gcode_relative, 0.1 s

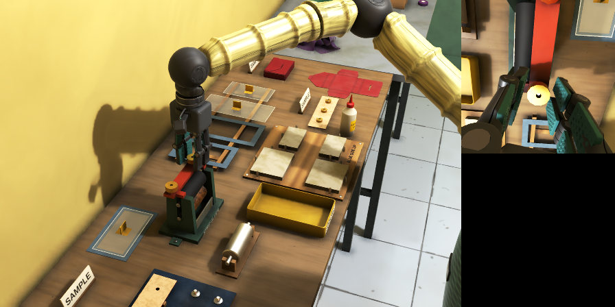R 798 -56 139, 0 0 -100, 98 -19 0, 36. Camera 311 946 931, 30 -76 -58, -93 -37 0

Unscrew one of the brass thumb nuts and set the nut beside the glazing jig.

G91 G1 X-0.1 Y0.5 Z0.1 A-0.1 B0.0 C-11.5 S36.3
